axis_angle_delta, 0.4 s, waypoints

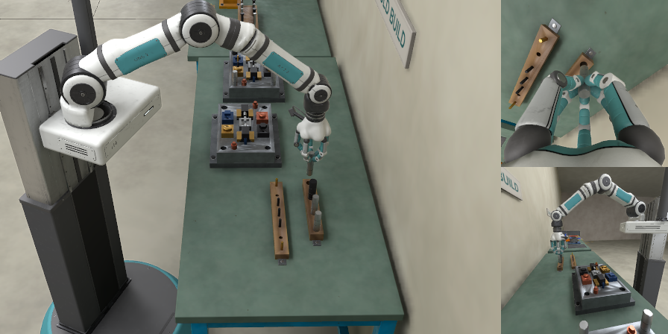R 623 349 991, 0 0 -100, 99 17 0, 14, tips 0 -15 146, 14 -4 147, 9 12 146, -9 12 146, -15 -4 147. Base. Camera 1019 -1078 2164, -30 71 -64, 92 40 1

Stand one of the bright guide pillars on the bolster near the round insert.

position: -5.5 5.7 4.7; rotation: -0.61 0.74 0.29 0.2; gripper: 0.0; thumb: 0.0 1.9 -1.2; index: -2.9 1.0 -2.2; middle: -1.7 -2.3 -2.1; ring: 1.6 -2.3 -2.0; little: 2.7 0.8 -2.1
